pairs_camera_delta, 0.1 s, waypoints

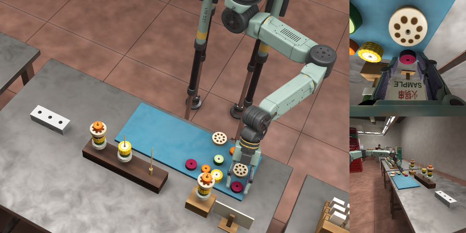R 213 228 1629, -19 90 39, 96 25 -10, 48. Base. Camera 1457, 8 -60 -80

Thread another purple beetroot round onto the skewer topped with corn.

position x=+0 y=+0 z=+0 rotation rx=+0.0 ry=+0.1 rz=-0.2 grip=-14 | base forward=+0 left=+0 turn_left=+0.0
